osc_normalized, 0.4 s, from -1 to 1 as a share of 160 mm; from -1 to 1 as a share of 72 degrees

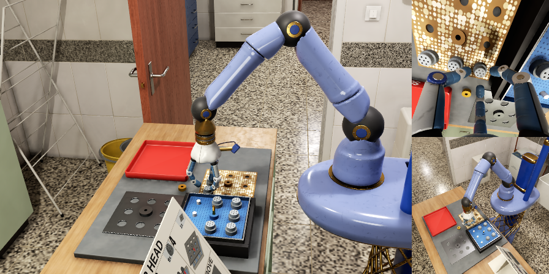R 507 45 69, 0 0 -100, 28 96 0, 40, tips 0 -28 146, 24 14 147, -24 13 146. Base. Camera 287 1148 841, 17 -86 -48, -98 -17 -5

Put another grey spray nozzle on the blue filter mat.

[-0.002, -0.010, -0.095, 0.000, 0.000, 0.000, 0.57, 0.000, 0.021, 0.000, -0.022, -0.014, 0.001, 0.026, -0.013, 0.000, 0.000, 0.000, 0.000]
